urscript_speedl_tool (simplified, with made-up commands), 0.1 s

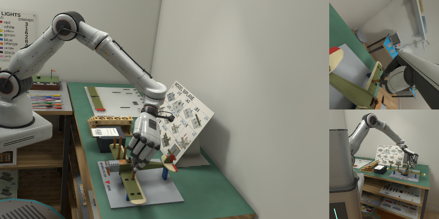R -2 672 1058, -37 90 -24, 32 -12 -94, 0, tips 22 56 176, 24 76 178, 9 64 89, -15 61 79, -31 60 72. Base. Camera 793, 6 38 92, 99 -16 0

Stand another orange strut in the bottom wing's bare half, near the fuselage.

speedl(in_tool([0.000, 0.000, 0.000, 0.00, 0.00, 0.00]), a=5)
rq_move(255)
set_thumb([0.000, 0.000, 0.000])
set_index([0.000, 0.000, 0.000])
set_middle([0.000, 0.000, 0.000])
set_ring([0.000, 0.000, 0.000])
set_little([0.000, 0.000, 0.000])
set_base([0.000, 0.000, 0.00])
